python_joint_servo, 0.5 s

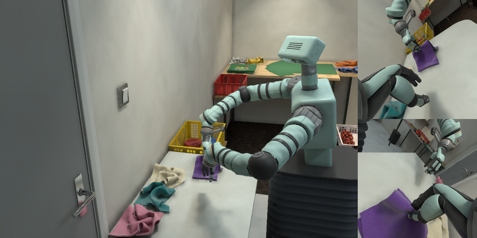R joints 76 36 -76 83 117 -55 -28, 487 16 196, 0 2 -100, -6 100 2, 4, tips 12 23 105, 18 39 105, 5 40 106. L joints 45 78 -54 119 89 -43 6, 436 215 212, 3 -5 -100, -57 82 -6, 34, tips 13 -16 105, 18 -62 105, 3 -62 105. Torso joints 236. Base. Camera 147 1504 997, 29 -89 -36, -96 -29 -3
right.servo_j([1.333, 0.627, -1.333, 1.455, 2.034, -0.954, -0.486])
right.gripper.move(0.004)
right.move_thumb(0.012, 0.023, 0.105)
right.move_index(0.018, 0.039, 0.105)
right.move_middle(0.005, 0.040, 0.106)
left.servo_j([0.779, 1.355, -0.949, 2.079, 1.552, -0.744, 0.099])
left.gripper.move(0.034)
left.move_thumb(0.013, -0.016, 0.105)
left.move_index(0.018, -0.062, 0.105)
left.move_middle(0.003, -0.062, 0.105)
torso.move(0.236)
base.move(0.000, 0.000, 0.000)

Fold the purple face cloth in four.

right.servo_j([1.422, 0.689, -1.325, 1.529, 2.105, -1.000, -0.414])
right.gripper.move(0.000)
right.move_thumb(0.015, 0.048, 0.097)
right.move_index(0.015, 0.025, 0.098)
right.move_middle(0.004, 0.032, 0.101)
left.servo_j([0.778, 1.353, -0.950, 2.078, 1.550, -0.743, 0.099])
left.move_middle(0.003, -0.063, 0.105)
